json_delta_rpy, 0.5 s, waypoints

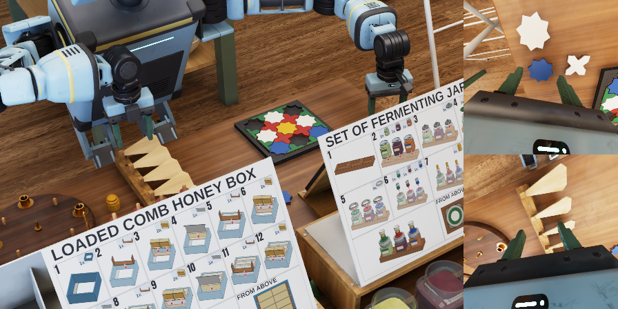R 354 -124 130, 0 -1 -100, 14 99 -1, 64. L 524 521 42, 0 2 -100, -39 -92 -2, 69. Base. Camera 1684 -549 1132, -70 36 -62, 50 86 -6

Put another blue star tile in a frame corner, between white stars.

{"right": {"position": {"x": 0.2, "y": -0.1, "z": -0.1}}, "left": {"position": {"x": -0.3, "y": 0.9, "z": -24.6}, "rotation": {"roll": 0.0, "pitch": 0.0, "yaw": 0.5}}, "base": {"forward": 0.2, "left": 0.2, "turn_left": 0.0}}
